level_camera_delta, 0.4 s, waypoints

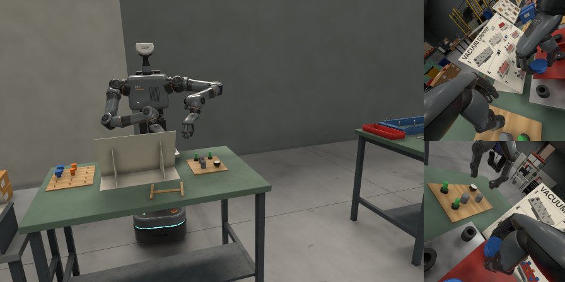R -324 572 1827, 0 100 0, 61 0 -80, 36, tips 17 18 124, 26 70 125, 6 71 124, -14 42 56. L -157 509 1810, 0 100 -1, 46 1 89, 38, tips 17 -20 124, 26 -74 125, 6 -74 125, -13 -41 66. Base. Camera 692, -1 29 96, 100 4 0

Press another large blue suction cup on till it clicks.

R499490500500500500512t500492500i501511500m500510500r500499503 L500500499500500500499t500500500i500500500m500500500r500500500 B500500500
